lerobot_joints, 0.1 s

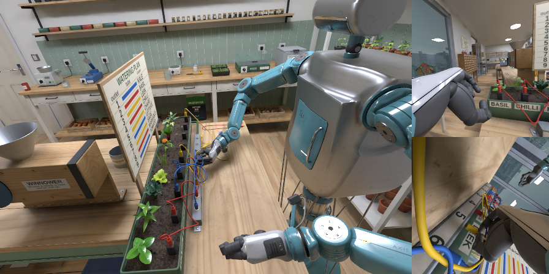R joints 60 42 -103 94 -69 -33 53, 548 -115 75, 98 2 -20, -2 100 0, 0, tips 17 37 106, 19 52 108, 7 44 65. L joints -28 69 -1 130 -28 -35 133, 443 334 171, 63 -43 -65, -76 -50 -41, 12, tips 17 -28 106, 17 -66 108, 6 -44 74. Torso joints 381. Base. Camera 474 597 652, 1 -84 -54, -100 3 -7
{"right_j1.pos": 59.8, "right_j2.pos": 41.8, "right_j3.pos": -103.2, "right_j4.pos": 94.3, "right_j5.pos": -69.2, "right_j6.pos": -33.3, "right_j7.pos": 53.1, "right_grip.pos": 0, "right_thumb_x.pos": 17.4, "right_thumb_y.pos": 36.7, "right_thumb_z.pos": 105.6, "right_index_x.pos": 19.3, "right_index_y.pos": 52.2, "right_index_z.pos": 108.3, "right_middle_x.pos": 6.6, "right_middle_y.pos": 43.9, "right_middle_z.pos": 65.2, "left_j1.pos": -28.0, "left_j2.pos": 69.4, "left_j3.pos": -0.9, "left_j4.pos": 129.5, "left_j5.pos": -28.1, "left_j6.pos": -34.6, "left_j7.pos": 133.0, "left_grip.pos": 12, "left_thumb_x.pos": 17.2, "left_thumb_y.pos": -27.9, "left_thumb_z.pos": 106.3, "left_index_x.pos": 17.4, "left_index_y.pos": -65.7, "left_index_z.pos": 107.7, "left_middle_x.pos": 6.0, "left_middle_y.pos": -43.9, "left_middle_z.pos": 73.9, "t1.pos": 381.3, "forward.pos": 0.0, "left.pos": 0.0, "turn_left.pos": 0.0}

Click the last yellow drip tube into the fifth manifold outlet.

{"right_j1.pos": 58.8, "right_j2.pos": 41.3, "right_j3.pos": -103.2, "right_j4.pos": 92.9, "right_j5.pos": -71.1, "right_j6.pos": -33.4, "right_j7.pos": 54.7, "right_grip.pos": 0, "right_thumb_x.pos": 20.4, "right_thumb_y.pos": 57.1, "right_thumb_z.pos": 92.1, "right_index_x.pos": 23.8, "right_index_y.pos": 31.7, "right_index_z.pos": 91.7, "right_middle_x.pos": 6.6, "right_middle_y.pos": 43.9, "right_middle_z.pos": 63.5, "left_j1.pos": -27.6, "left_j2.pos": 69.5, "left_j3.pos": -1.3, "left_j4.pos": 129.5, "left_j5.pos": -27.9, "left_j6.pos": -34.7, "left_j7.pos": 132.9, "left_grip.pos": 13, "left_thumb_x.pos": 16.8, "left_thumb_y.pos": -27.3, "left_thumb_z.pos": 106.4, "left_index_x.pos": 17.1, "left_index_y.pos": -65.7, "left_index_z.pos": 107.6, "left_middle_x.pos": 5.7, "left_middle_y.pos": -44.0, "left_middle_z.pos": 73.2, "t1.pos": 381.2, "forward.pos": 0.0, "left.pos": 0.0, "turn_left.pos": 0.0}
